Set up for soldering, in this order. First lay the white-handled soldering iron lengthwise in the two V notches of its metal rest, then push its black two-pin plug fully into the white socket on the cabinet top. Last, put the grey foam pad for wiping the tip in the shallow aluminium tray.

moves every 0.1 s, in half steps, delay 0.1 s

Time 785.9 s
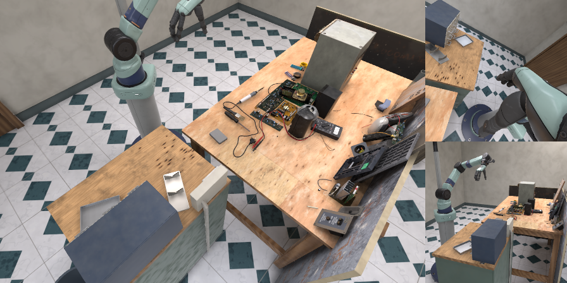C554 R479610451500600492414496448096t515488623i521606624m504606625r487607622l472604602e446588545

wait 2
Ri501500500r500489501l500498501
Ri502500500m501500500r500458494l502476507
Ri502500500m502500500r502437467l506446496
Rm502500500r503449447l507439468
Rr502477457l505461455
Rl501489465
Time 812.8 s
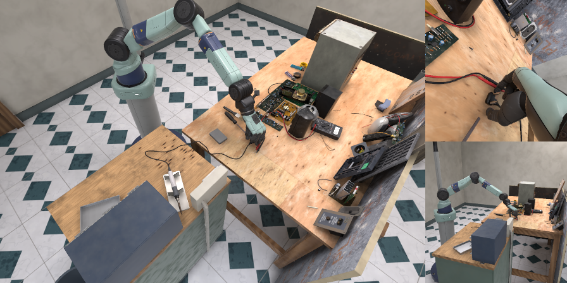C554 R544705402486598484575500434020t514522625i515571625m506543574r490540566l479539559e475612493

hold
R501504504t502506500i501495500
Ri500495500
Rt501506500i500494500
Rt501505500i501494500
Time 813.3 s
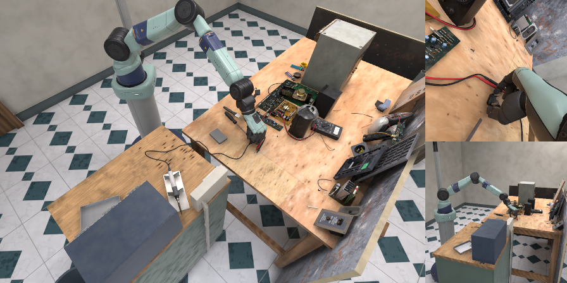C554 R545704402486598484575500434015t514526625i515568626m506543574r490540566l479539559e475612494

Rt501505500i501493500
Rt501501500i501493500
Rt501504498i501493498
Rt501510497i502489496m500500497r500501498l500500498
Rt501515496i502486495r500500497l501500497
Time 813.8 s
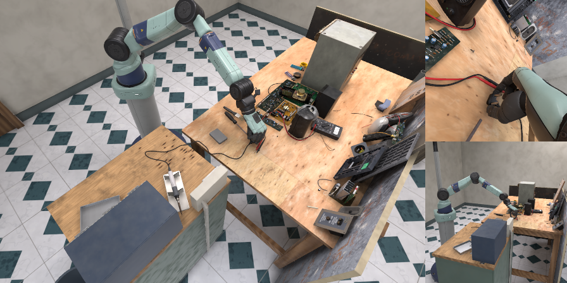C554 R545704402487598484575499434012t515528624i515566626m506543574r490540565l478539559e475612494

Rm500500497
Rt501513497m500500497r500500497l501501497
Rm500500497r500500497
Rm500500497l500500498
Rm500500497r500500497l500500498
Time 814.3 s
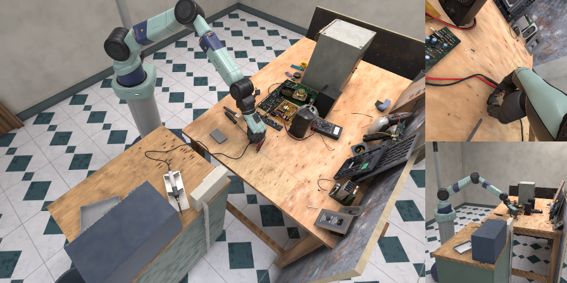C554 R545705402486598484575500434011t515528624i515565625m506544568r490540560l479540554e476612494

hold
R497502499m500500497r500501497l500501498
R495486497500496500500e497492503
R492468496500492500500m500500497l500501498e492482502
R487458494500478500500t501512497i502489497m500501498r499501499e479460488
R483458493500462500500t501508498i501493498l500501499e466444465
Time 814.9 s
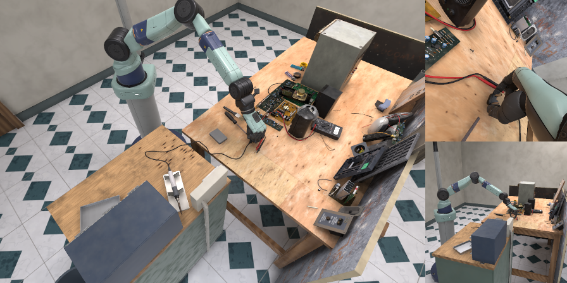C554 R544701402487598484578500437011t515528624i515565625m506544564r490541557l478541551e474610494

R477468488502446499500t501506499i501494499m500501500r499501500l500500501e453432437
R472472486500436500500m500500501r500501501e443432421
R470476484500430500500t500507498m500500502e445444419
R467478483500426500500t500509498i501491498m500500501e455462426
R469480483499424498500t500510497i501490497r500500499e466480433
